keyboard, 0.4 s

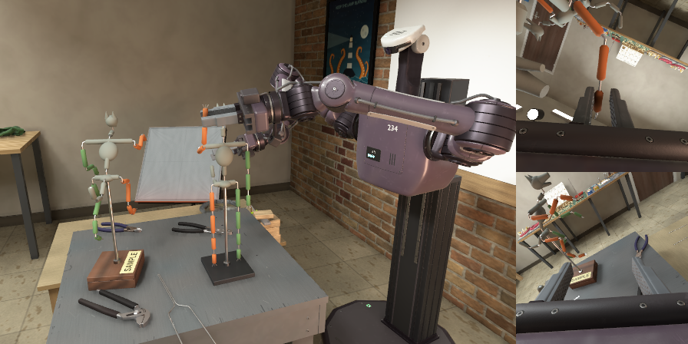R -130 262 1090, -92 26 -28, -17 39 91, 80. L -107 105 760, -98 14 -15, 19 33 -92, 21. Base. Camera 1281, 0 28 96, 100 0 0

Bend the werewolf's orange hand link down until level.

L> r2 s1 i1 x1
